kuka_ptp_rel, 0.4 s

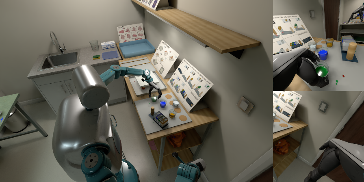R joints 105 73 -110 114 70 -42 55, 495 -293 1027, 0 28 -96, 100 2 0, 71, tips 15 -12 123, 16 105 124, 6 43 74. L joints 80 58 -93 63 140 -58 -39, 522 333 960, -28 -44 -85, -84 54 0, 61, tips 15 -9 124, 21 -85 126, 4 -84 125. Torso joints 354. Base. Camera 183 -503 1832, 16 73 -66, 96 -26 -6

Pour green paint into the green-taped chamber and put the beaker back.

R: GRIP(70.7)
L: GRIP(49.9)
L: SET_thumb({thumb_x 0.1, thumb_y -1.5, thumb_z 0.0})
L: SET_index({index_x 0.0, index_y 5.1, index_z 0.0})
L: SET_middle({middle_x 0.0, middle_y 3.2, middle_z 0.6})
